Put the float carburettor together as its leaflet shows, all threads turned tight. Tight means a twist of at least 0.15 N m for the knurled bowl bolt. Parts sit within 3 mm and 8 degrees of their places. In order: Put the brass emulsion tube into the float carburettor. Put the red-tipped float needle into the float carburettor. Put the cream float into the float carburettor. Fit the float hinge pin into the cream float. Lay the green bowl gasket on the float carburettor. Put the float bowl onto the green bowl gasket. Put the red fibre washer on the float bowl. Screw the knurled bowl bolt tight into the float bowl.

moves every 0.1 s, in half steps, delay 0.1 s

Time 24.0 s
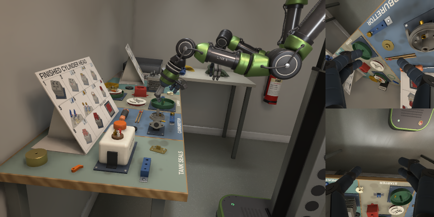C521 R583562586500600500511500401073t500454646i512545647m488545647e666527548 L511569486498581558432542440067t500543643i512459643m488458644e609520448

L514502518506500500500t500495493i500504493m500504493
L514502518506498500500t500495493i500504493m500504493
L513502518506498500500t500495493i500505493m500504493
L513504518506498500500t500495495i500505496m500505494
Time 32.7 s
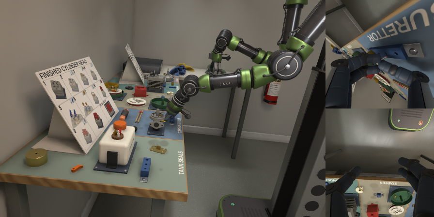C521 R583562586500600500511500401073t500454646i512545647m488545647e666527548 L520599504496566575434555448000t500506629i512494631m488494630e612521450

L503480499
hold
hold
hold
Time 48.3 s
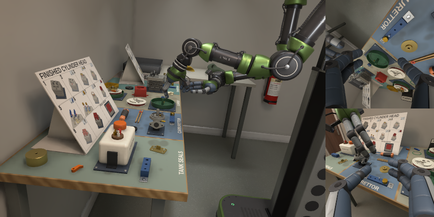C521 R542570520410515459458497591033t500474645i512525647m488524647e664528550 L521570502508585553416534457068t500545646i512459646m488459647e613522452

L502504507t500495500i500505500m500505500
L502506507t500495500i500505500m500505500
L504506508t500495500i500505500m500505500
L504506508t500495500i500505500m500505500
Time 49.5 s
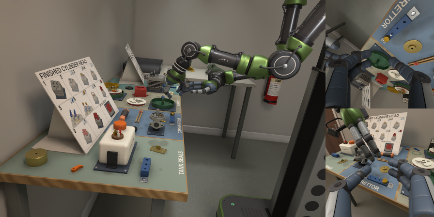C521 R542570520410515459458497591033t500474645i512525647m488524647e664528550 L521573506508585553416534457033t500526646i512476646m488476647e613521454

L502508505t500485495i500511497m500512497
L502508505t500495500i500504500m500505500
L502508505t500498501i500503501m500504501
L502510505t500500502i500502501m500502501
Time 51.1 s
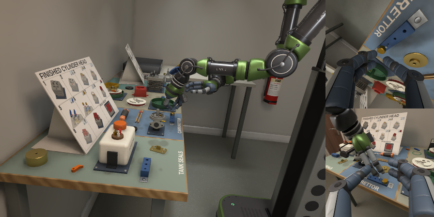C521 R542570520410515459458497591033t500474645i512525647m488524647e664528550 L521590508508585553416534457011t500515645i512486647m488486647e611520455

L502504501
L500510500
L500520500
L498526499
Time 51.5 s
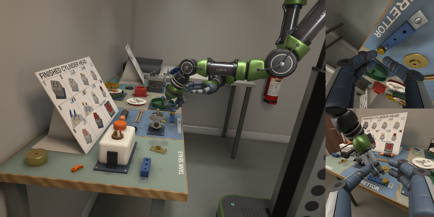C521 R542570519410515459458497591033t500474645i512525647m488524647e664528550 L521591508508585553416534457011t500515645i512486647m488486647e611520455

L498530499
L498528499
L500526500
L500524500
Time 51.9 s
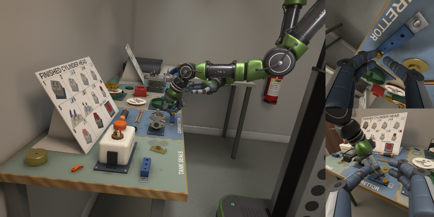C521 R542570519410515459458497591033t500474645i512525647m488524647e664528550 L521595508508585553416534457011t500515645i512486647m488486647e609519456

L503518499
L503512499
L503506499
hold
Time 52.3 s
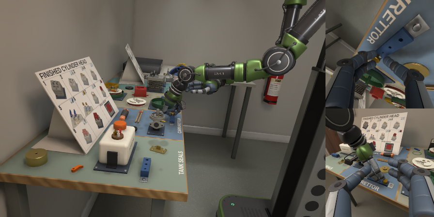C521 R542570519410515459458497591033t500474645i512525647m488524647e664528550 L521598508508585553416534457011t500515645i512486647m488486647e608519456

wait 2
Lt500495500i500505500m500505500
hold
Li500506500m500505500
Lt500495500i500506500m500505500
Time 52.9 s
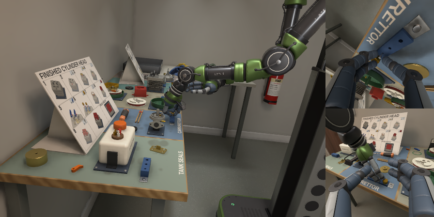C521 R542570519410515459458497591033t500474645i512525647m488524647e664528550 L521598508508585553416534457005t500512645i512489647m488489647e608519456

Lt500495500i500505500m500505500
Lt500497500i500501500m500502500
Lt500499499i500503498m500501499
Lm500500499
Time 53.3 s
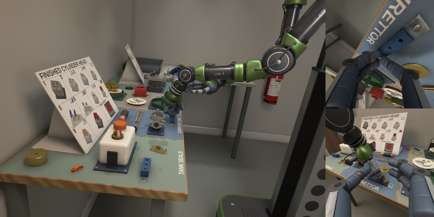C521 R542570519410515459458497591033t500474645i512525647m488524647e664528550 L521598508508585553416534457000t500508646i512493648m488494647e608519456

Lt500497499i500506498m500502499
Li500504499
hold
hold
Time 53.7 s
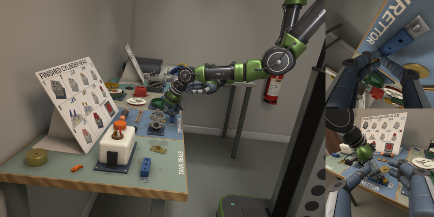C521 R542570519410515459458497591033t500474645i512525647m488524647e664528550 L521598508508585553416534457000t500508646i512493647m488495646e608519456

L502494501
L502490501
L502486501
L503480499
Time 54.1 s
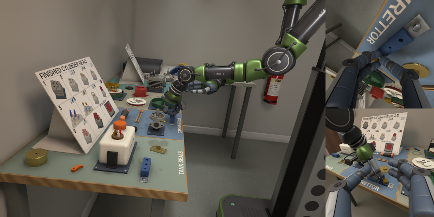C521 R542570519410515459458497591033t500474645i512525647m488524647e664528550 L521598509508585553416534457000t500508646i512493647m488496646e608519456

L503476499
L503468499
L503468499
L500470500
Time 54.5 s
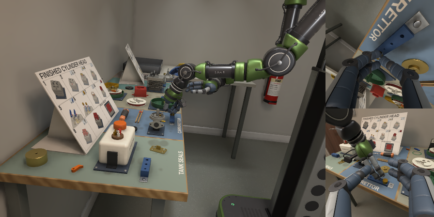C521 R542570519410515459458497591033t500474645i512525647m488524647e664528550 L521595509508585553416534457000t500508646i512493647m488496646e609519456

L500478500
hold
hold
hold
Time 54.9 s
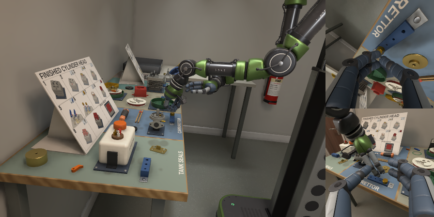C521 R542570519410515459458497591033t500474645i512525647m488524647e664528550 L521591509508585553416534457000t500508646i512493647m488496646e610520456

L503498499
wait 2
L503488499
L503474499
L501452498
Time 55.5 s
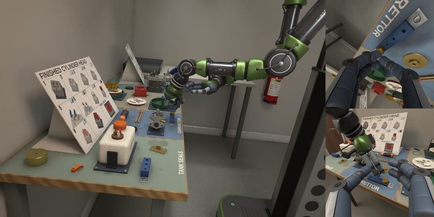C521 R542570519410515459458497591033t500474645i512525647m488524647e664528550 L521590509508585553416534457000t500508646i512493647m488496646e610520455

L500432496
L495420485496502500500
R501498498 L489418472489504500500
R497492490 L481428454481508499500
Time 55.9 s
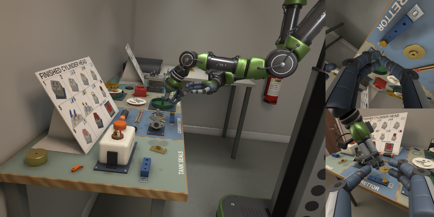C521 R542570519410515459458497591033t500474645i512525647m488524647e664528550 L520582508508585552416534457000t500508646i512493647m488496646e611520455

R493484478 L471444440475512499500
R483476455 L465462427468514499500
R474476433 L460478419467516498500
R464480407 L460488414463518497500
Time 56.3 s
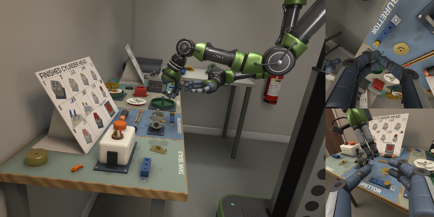C521 R540568516410515459458497591033t500474645i512525647m488524647e664528551 L516573498511591540414528458000t500508646i512493647m488496646e607519455

R459486393 L457494411463518497500
R458494386 L460500414463518495500
R456504385 L462504419467516496500
R460520391 L469506435474514496500
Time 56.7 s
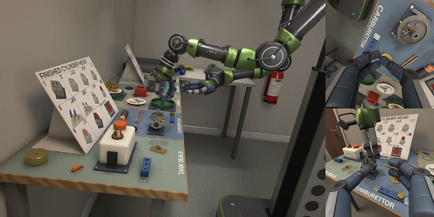C521 R534566502410515459458497591033t500474645i512525647m488524647e658528552 L510572486515596523411523461000t500508646i512493647m488496646e600515455

R465540401 L478506451481510499500
R473562424 L487504472487506500500
R482578446 L495502485
R490576469
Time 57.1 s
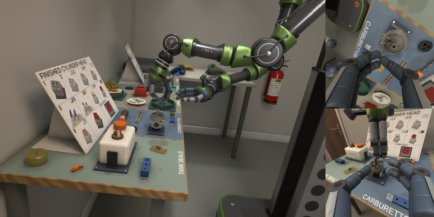C521 R527572485410515459458497591033t500474645i512525647m488524647e647528549 L505573477517598509409520464000t500508646i512493647m488496646e596512455

R497564486
R500540494
hold
hold
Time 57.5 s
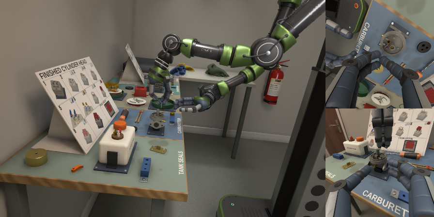C521 R526582483410515459458497591033t500474645i512525647m488524647e639527546 L505574477517598508409519464000t500508646i512493647m488496646e595512455

hold
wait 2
L502500501498498499500
L502500501494496500500
L504504501487490500500
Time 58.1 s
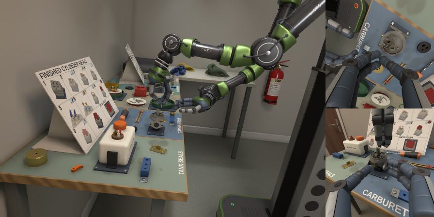C521 R526582482410515459458497591033t500474645i512525647m488524647e638527545 L505574477518598508409519464000t500508646i512493647m488496646e595512455

L503506503481486499500
L503510503477482498500
L502512505477482498500
L503514503481484499500
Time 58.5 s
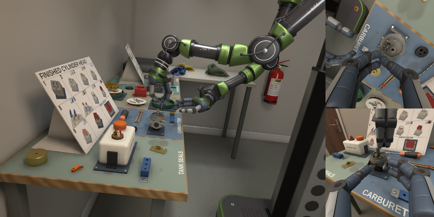C521 R526582482410515459458497591033t500474645i512525647m488524647e638527545 L505575477518598500412516456000t500508646i512493647m488496646e594510458

L504518501485488499500
L504518501
L503520499
L503516499
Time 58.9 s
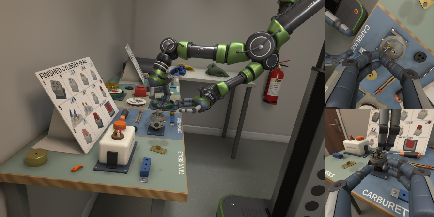C521 R526582482410515459458497591033t500474645i512525647m488524647e638527545 L505578477519598494415513449000t500508646i512493647m488496646e591508461

L503512499
hold
L502502501
hold
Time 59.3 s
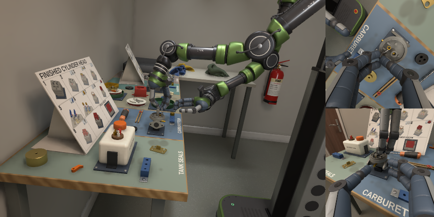C521 R526582482410515459458497591033t500474645i512525647m488524647e638527545 L505580477519598494415513449000t500508646i512493647m488496646e590507461

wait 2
L503500499497500501500
L502500501496500500500
L502504501494500500500
L502506501494500500500
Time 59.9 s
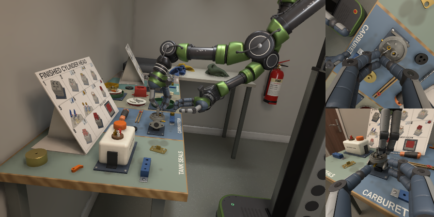C521 R526582482410515459458497591033t500474645i512525647m488524647e638527545 L505580477519598493415512449000t500508646i512493647m488496646e590507461

L502508501494500498500
L503508499
hold
L501502498
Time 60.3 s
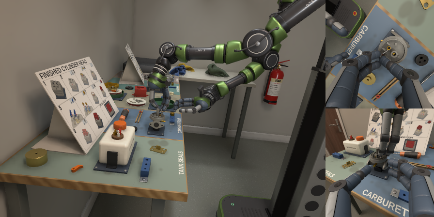C521 R526582482410515459458497591033t500474645i512525647m488524647e638527545 L505582477520598490415512448000t500508646i512493647m488496646e589505462

L499500497
hold
L497498497
hold
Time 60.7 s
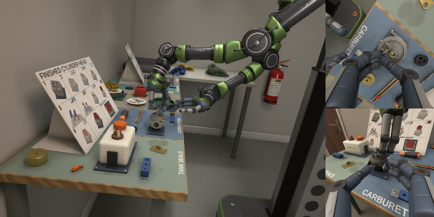C521 R526582482410515459458497591033t500474645i512525647m488524647e638527545 L505582477520597490415512448000t500508646i512493647m488496646e588505463

L497498497
hold
L499498497
L499498497
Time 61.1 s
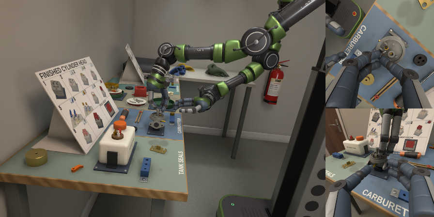C521 R526582482410515459458497591033t500474645i512525647m488524647e638527545 L504582476520597490415512448000t500508646i512493647m488496646e587504463

hold
hold
L500498500
hold
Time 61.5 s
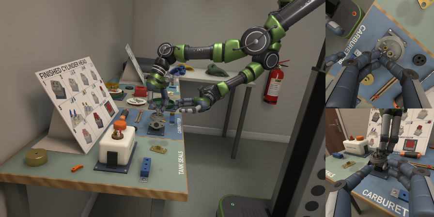C521 R526582482410515459458497591033t500474645i512525647m488524647e638527545 L504582476520597490415512448000t500508646i512493647m488496646e587504463

hold
hold
hold
hold
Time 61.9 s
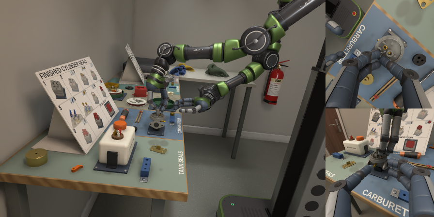C521 R526582482410515459458497591033t500474645i512525647m488524647e638527545 L503582476520597490415512448000t500508646i512493647m488496646e586503463

L503498499
hold
L501498498
L500498500500498500500
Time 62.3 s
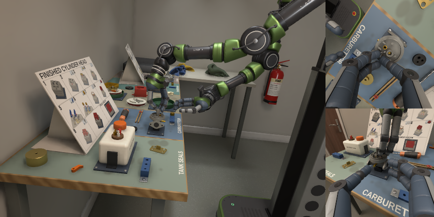C521 R526582482410515459458497591033t500474645i512525647m488524647e638527545 L503582476520597490415512448000t500508646i512493647m488496646e586503463

L498498499
hold
hold
L501498498
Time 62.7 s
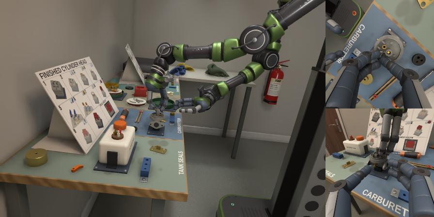C521 R526582482410515459458497591033t500474645i512525647m488524647e638527545 L503582476520597490416512448000t500508646i512493647m488496646e585502463

hold
hold
hold
L502498501
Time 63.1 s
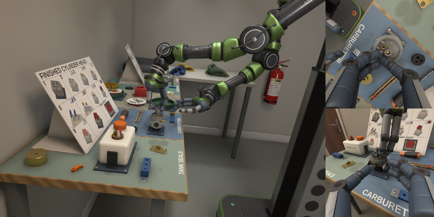C521 R526582482410515459458497591033t500474645i512525647m488524647e638527545 L503582476520597490416512447000t500508646i512493647m488496646e585502463

hold
L500498500
hold
L500498500
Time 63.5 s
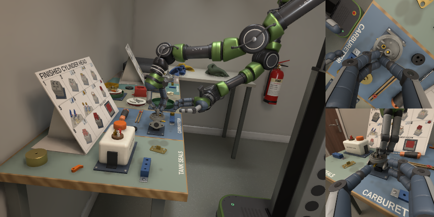C521 R526582482410515459458497591033t500474645i512525647m488524647e638527545 L502582476520597490416512448000t500508646i512493647m488496646e585502463

L500498500
hold
L500498500
L500498500
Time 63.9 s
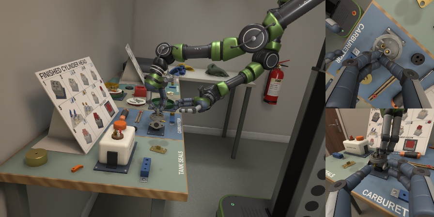C521 R526582482410515459458497591033t500474645i512525647m488524647e638527545 L502582476520597490416512447000t500508646i512493647m488496646e584501463

L500498500
hold
hold
hold
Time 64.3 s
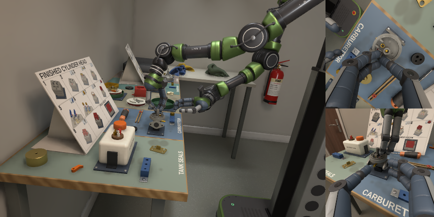C521 R526582482410515459458497591033t500474645i512525647m488524647e638527545 L502582476520597490416512448000t500508646i512493647m488496646e584501463

hold
hold
L502496501
L504494501
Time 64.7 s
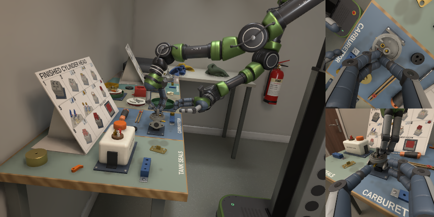C521 R526582482410515459458497591033t500474645i512525647m488524647e638527545 L502582476520597490416512448000t500508646i512493647m488496646e584501463

L504490501
L506488500503500499500
L509488499505500498500
L513490499510498495500
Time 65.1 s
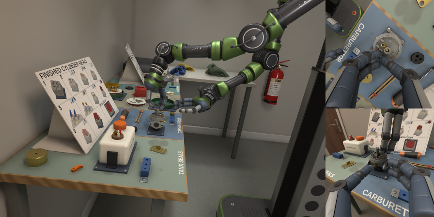C521 R526582482410515459458497591033t500474645i512525647m488524647e638527545 L502581476520597490416512448000t500508646i512493647m488496646e584501463

L517492500513496494500
L519496501513494494500
L517498500510496495500
L515500499
